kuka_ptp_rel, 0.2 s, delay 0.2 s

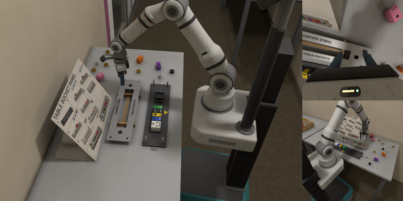R joints 8 34 104 0 43 -34, 584 -73 92, -1 0 -100, 44 -90 -1, 64. Torso joints 480. Base. Camera 179 1176 1145, 14 -72 -68, -98 -20 1

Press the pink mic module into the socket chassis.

PTP_REL {A1 1.54, A2 7.16, A3 -13.06, A4 0.03, A5 6.21, A6 12.59}
